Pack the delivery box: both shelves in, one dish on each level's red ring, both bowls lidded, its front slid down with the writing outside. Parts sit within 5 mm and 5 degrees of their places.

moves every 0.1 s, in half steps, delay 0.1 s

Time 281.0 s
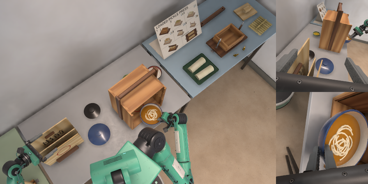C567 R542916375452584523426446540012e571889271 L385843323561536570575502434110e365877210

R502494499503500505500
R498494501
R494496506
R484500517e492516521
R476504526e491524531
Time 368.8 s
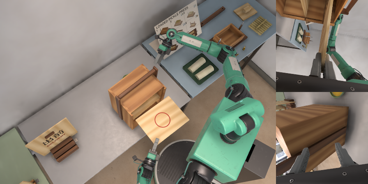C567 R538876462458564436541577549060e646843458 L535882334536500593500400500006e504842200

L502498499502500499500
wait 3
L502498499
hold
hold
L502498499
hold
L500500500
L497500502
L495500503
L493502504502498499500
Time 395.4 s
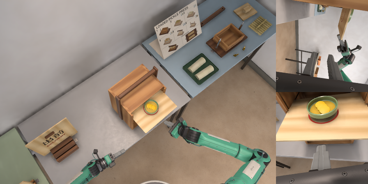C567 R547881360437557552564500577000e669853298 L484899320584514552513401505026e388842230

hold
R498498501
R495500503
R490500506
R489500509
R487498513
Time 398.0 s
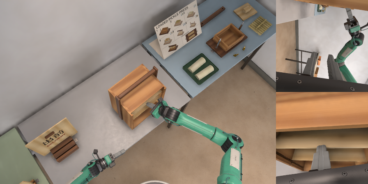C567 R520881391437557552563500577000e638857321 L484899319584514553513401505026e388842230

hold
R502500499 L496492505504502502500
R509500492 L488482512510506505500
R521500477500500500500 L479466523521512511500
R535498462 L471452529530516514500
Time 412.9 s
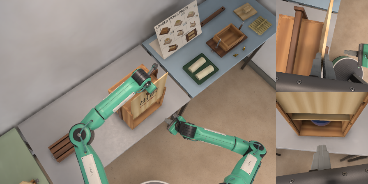C567 R548882364451572549563489577000e663849308 L521824392525594523566500425006e442781314

L498578497e496536505
L498578497
L498578497
L498578497
L498578497
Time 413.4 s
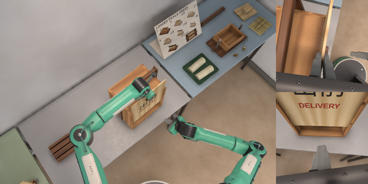C567 R548882364451572550563489577000e663849308 L521846392525594523566501425006e440791315

L500572496
L500562496
L500548496
L499536498
L499522498
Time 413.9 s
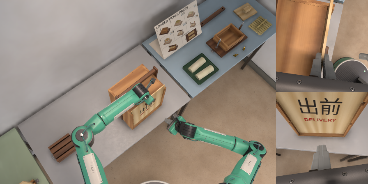C567 R548882364451572550563489577000e663849308 L521859392525594523566500425006e440799316

L501514497
L501506497
L501502497500500500520
hold
L499500498
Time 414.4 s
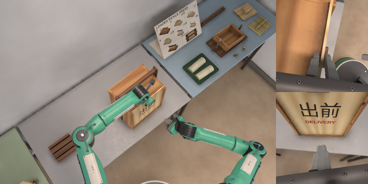C567 R549882364451572550563489577000e663849308 L522862392525594523566500425026e440801316

hold
hold
hold
hold
R499498498500500500540 L497492495
R499498498500500500540 L496484493
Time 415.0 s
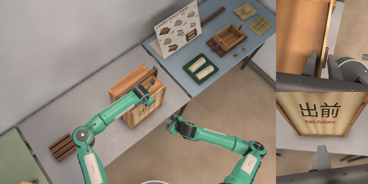C567 R549882364451572549563490577001e663849308 L521862392525594522566500425026e440800316

R499498498500500500540 L491472489
R498498497500500500540 L489462486500500500506
R498498497500500500539 L487452475
L490446464500500500516
L492444449
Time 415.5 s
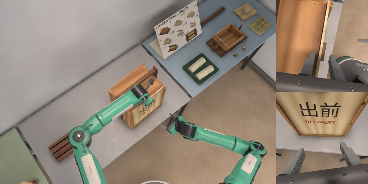C567 R548882364451572549563490577081e663849308 L519852387525594523566500425045e435795313

L497446434500500500518
L498448421e466464479
L503450416500500500513e468464478
L504456422e474472481
L504464434499502498504e482480485
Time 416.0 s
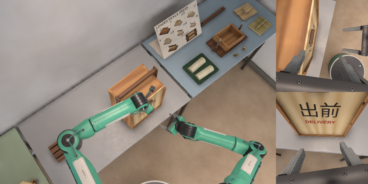C567 R548882364451572549563490577081e663849308 L520838367525594523566501425080e426786308

L502476454
L501484471
L499492484
hold
hold
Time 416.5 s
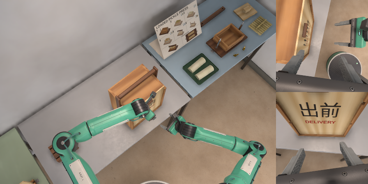C567 R548882364451572549563490577081e663849308 L520835362526594522565500424080e424784306

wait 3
R497496495 L499500498
hold
R496498498
L499498498
hold
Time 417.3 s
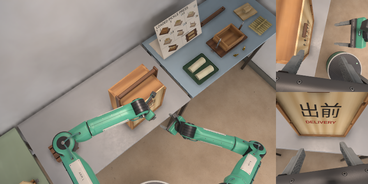C567 R548882364451572549563490577081e663849308 L520835362526594522566500424080e424784306

hold
hold
hold
hold
hold
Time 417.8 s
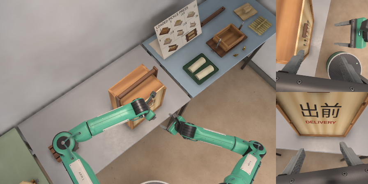C567 R548882364451572549563490577081e663849308 L520835362526594522565500424080e424784306

hold
hold
hold
hold
hold
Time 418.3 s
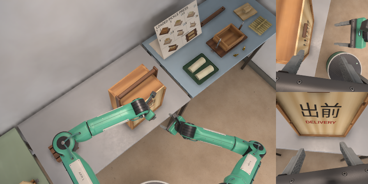C567 R548882364451572549563490577081e663849308 L520835362526594522565500424080e424784306

done
